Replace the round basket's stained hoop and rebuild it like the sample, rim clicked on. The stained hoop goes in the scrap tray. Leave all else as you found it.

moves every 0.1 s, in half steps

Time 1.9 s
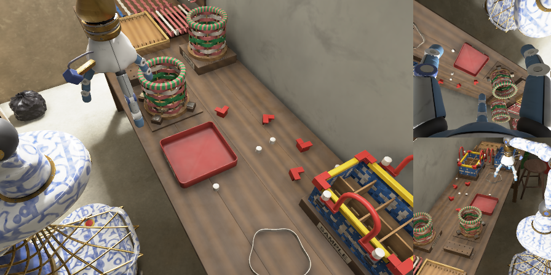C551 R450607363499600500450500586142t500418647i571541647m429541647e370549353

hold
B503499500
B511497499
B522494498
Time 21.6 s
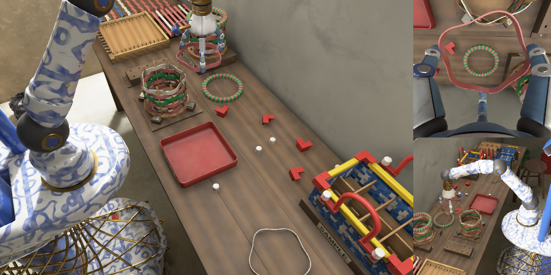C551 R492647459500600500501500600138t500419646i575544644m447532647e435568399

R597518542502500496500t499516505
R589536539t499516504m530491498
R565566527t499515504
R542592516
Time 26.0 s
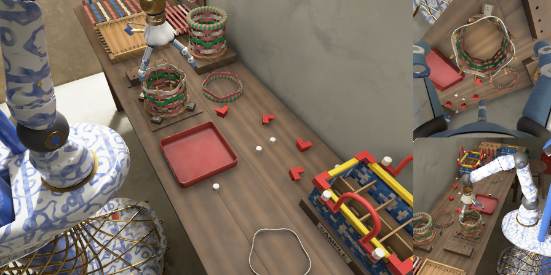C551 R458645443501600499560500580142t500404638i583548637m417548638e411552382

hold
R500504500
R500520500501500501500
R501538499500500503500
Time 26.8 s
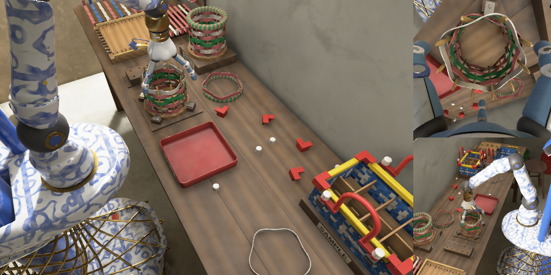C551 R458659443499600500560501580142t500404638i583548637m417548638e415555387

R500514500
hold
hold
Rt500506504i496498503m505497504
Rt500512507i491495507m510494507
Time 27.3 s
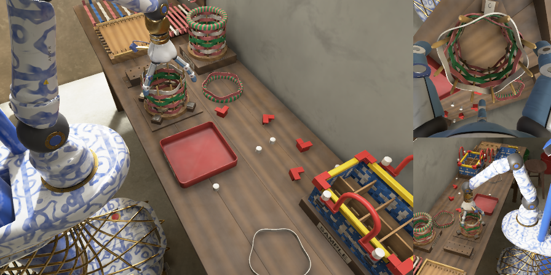C551 R458660443499600500560501580142t500406639i582547639m419547639e416555387

Rt500512508m510494508
Rt500510506i491495507m510494506
Rt500508503i490495504m510494503
Rt500495497i490494503m511493502
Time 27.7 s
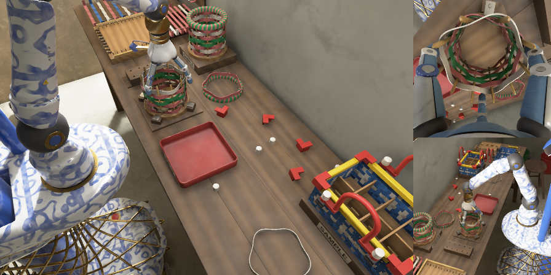C551 R458660443499600500560501580142t500416645i573543645m432539647e415555387

Ri501500500m510494500
R501500499i503501499m510494500
Rm509495499
Rt500499499m510495500
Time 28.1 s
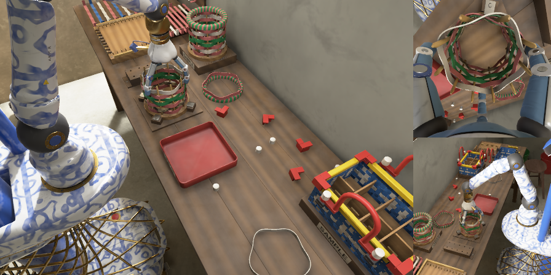C551 R458660442499600500560501580142t500410642i575544644m443533646e416555387

Rt500513506i492495504m507496501
Rt500527509i474485508m523487500
Rt500540509i456475507m539478495
Rt500540506i450471505m546474491
Rt500538506i450470505
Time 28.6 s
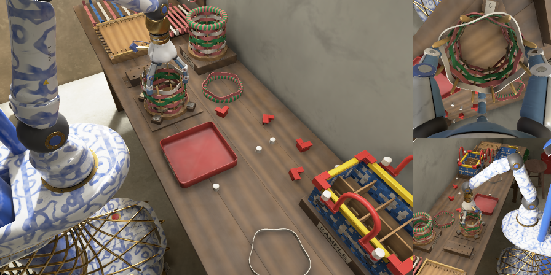C551 R458660442499600500560501580136t500419647i572543645m445531647e416555387

Rm546475491
Ri452470505m546476491
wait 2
R503496500502500496500
R504492499
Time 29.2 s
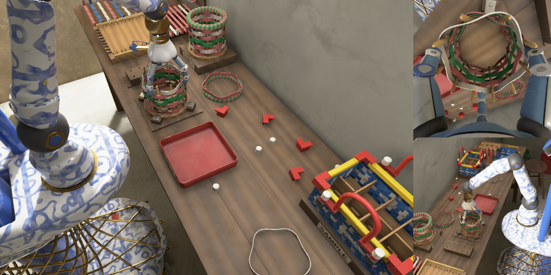C551 R458660442500600500560500580136t500419647i573543645m445530647e415555387

R503486500502500496500i451470505m547478491
R503480500
R501484501
hold
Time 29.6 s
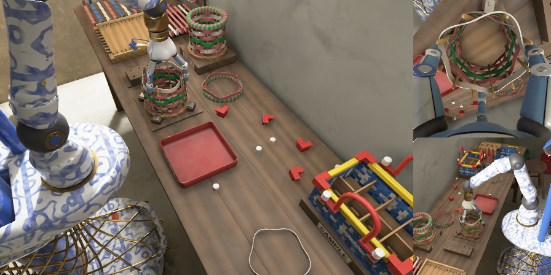C551 R458658442501600500560499580136t500419647i573542645m445531647e414554386

hold
R501492501499500501500
R500488500498500504500
R501484499t500536505i450471505m547479490
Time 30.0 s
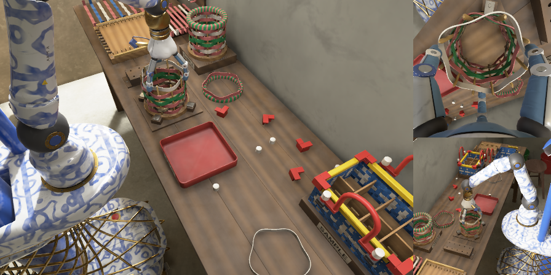C551 R458656442499600499560501580136t500419647i573542645m445531647e415554386

R501480499
R500476500
R499476501
R500472500
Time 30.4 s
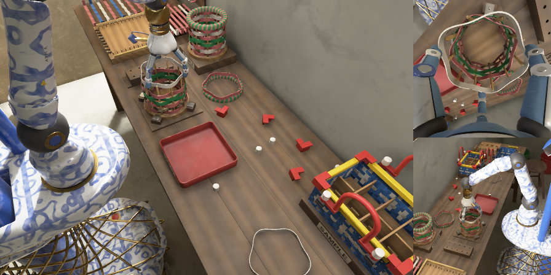C551 R458652442498600499560502580136t500419647i573543645m446531647e414554385

R500470500
R500468500
R500470500
R497484500i449471505m548479490
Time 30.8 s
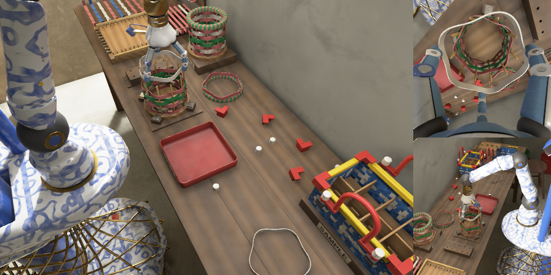C551 R458646442499600499560501580136t500420647i573543645m446531647e412553383

hold
R500500500
hold
R504500502t500532505i451472506m545482492
R521500508t500528506i456475507m541484495
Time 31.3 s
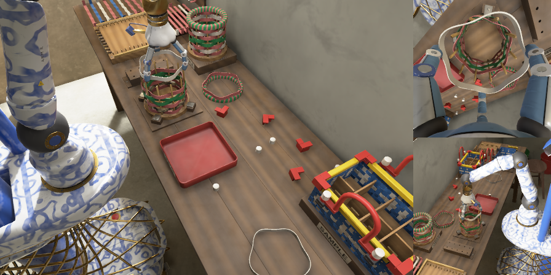C551 R458646443499600499560501580136t500420647i573543644m446532647e412553383

R542500516t500525506i459477508m538486496
R568502528t500522505i461478508m535487497
R587502537501498499500t500521505i463479508m534488497
R597502542500498497500t500520505i463480508m533489498
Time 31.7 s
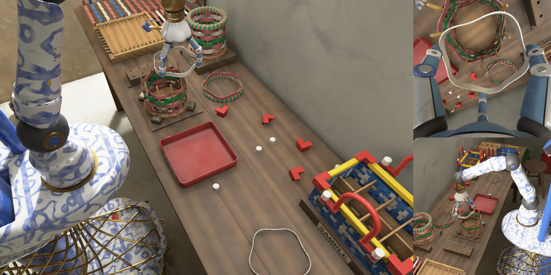C551 R472646449499600499559501580137t500420647i574543644m446533647e421558391

R597502542500498497500t500519505i464481508m532489498
R597502542t500518504m531489498
R598504540502498496500i465481508m531490498
R596512540t500517504i465482508
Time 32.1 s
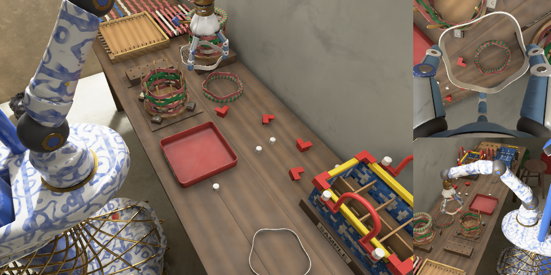C551 R494647458500600499558501581137t500420647i574544644m446533647e436571402

R591526539502498496500
R571556531
R546584521
R524598511
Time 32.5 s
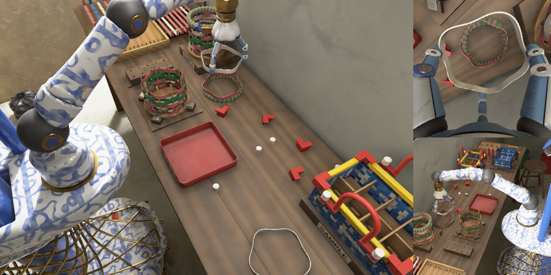C551 R509659464501600499558500582137t500420647i574544644m446533647e449589410

R508602506
R501590501
R500572500
R500548500t500515504m530491498
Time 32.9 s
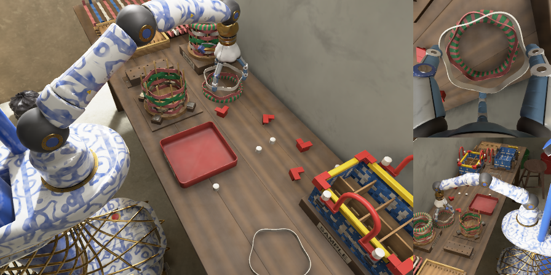C551 R511678465501600499558500582137t500420647i574544644m446533647e451595412

R499530501
R497514500
hold
Ri464482508
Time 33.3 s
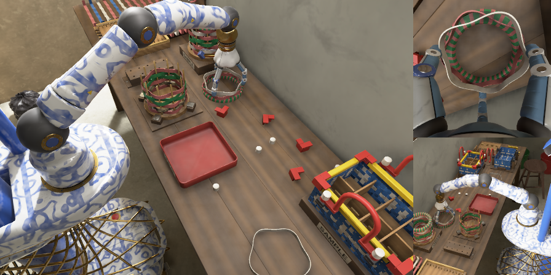C551 R510682465501600500558499582138t500419647i574544644m445533647e452596413

hold
Rt500511503i473487508m522491500
Rt500504501i491496504m508498501
R500500500500498500500t500499500i501500500m500501500
Rt500499500i501501499m499501500
R500498500t500498500i501500499m499501500
R500484500500502500500t500498500i501501499m498501500
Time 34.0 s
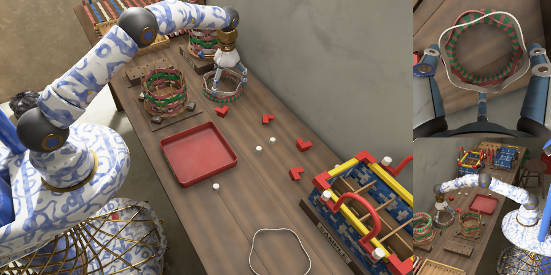C551 R510682465501600500557499582142t500417646i576545643m443534647e452596413

R500466500t500495498i504502496m494504500
R500442500t500491495i510505492m483509498
R500422500t500487491i514507490m476513491
R499406499t500491494i510505493
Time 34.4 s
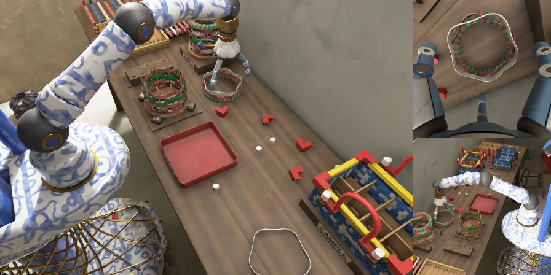C551 R510670465502600500558499582142t500408642i584549637m429542646e450592411

R494400497500498500500t500496496i504502497m488506492
R479402492500492500500i499499500
R458414484499486501500i497498502
R433442474499480501500i496498502
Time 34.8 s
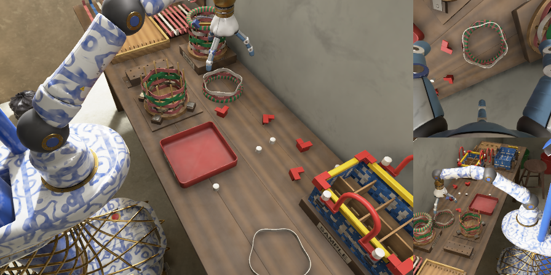C551 R506649463502600500553499585142t500404638i587550634m417548638e445582408

R415470466500474500500i496498503
R403486461499470501500i497498503
R400496461499468501500
R404500462499468501500
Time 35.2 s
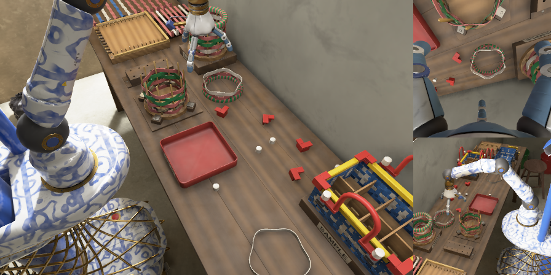C551 R485645455502600501533499595142t500404638i584549637m417548638e430564396

R404500462499468501500
R404500462499468501500
R407500465497470503500
R428500474497478503500
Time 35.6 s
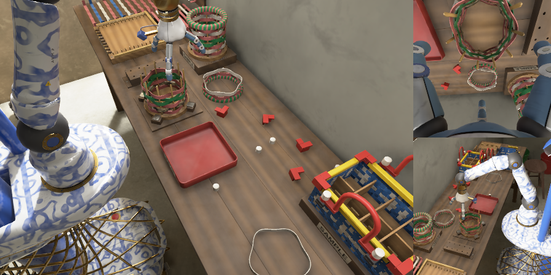C551 R464645447502600501509499600142t500404638i583548638m417548638e417555385

R451500482499484501500
R476500492
R493500498500498503500
hold
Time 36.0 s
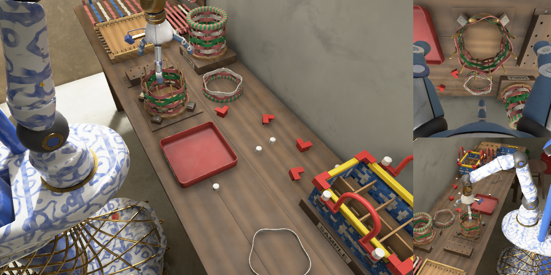C551 R458645444502600500502499600142t500404638i583548638m417548638e413553382

hold
R500516500
R501534499
R503548500
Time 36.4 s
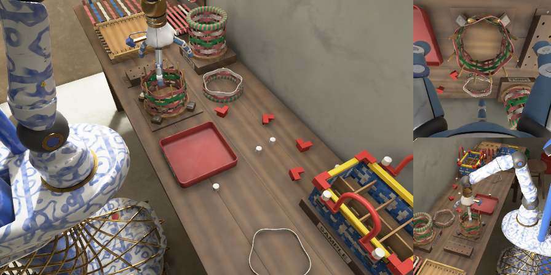C551 R458648444501600500502500600142t500404638i583548638m417548638e414553383

R500554500
R500554500
R500550500
R500536500
